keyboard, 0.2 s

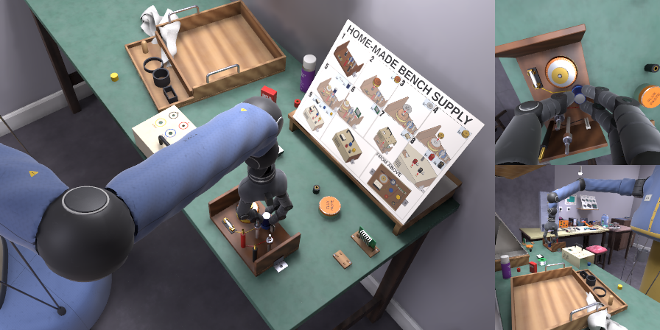R 40 1101 661, 6 100 2, 95 -6 31, 9, tips 0 -16 176, 15 16 178, -15 15 177. Base. Camera 1159, 0 80 59, 100 0 0

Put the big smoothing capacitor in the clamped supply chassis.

> d1 r2 w1 x9 thumb 0 -7 3 index 0 6 2 middle 0 6 2
